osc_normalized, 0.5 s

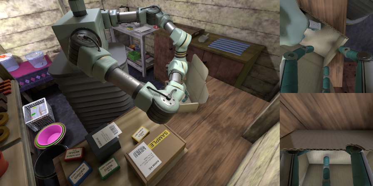R 473 -214 838, 13 -2 -99, 56 82 6, 49, tips 0 -34 145, 25 14 145, -30 17 147. L 501 -102 921, 0 -9 -100, -83 56 -5, 77, tips 0 46 146, 40 -23 146, -40 -23 147. Base. Camera 203 -729 1435, 6 73 -68, 99 -15 -6

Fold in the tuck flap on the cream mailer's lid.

[0.000, 0.000, 0.000, 0.000, 0.000, 0.000, 0.24, 0.000, 0.000, 0.000, 0.000, 0.000, 0.000, 0.000, 0.000, 0.000, 0.004, 0.217, 0.529, -0.060, -0.358, -0.297, 0.12, 0.000, -0.041, -0.001, -0.051, 0.032, -0.002, 0.051, 0.031, -0.001, 0.000, 0.000, 0.000]
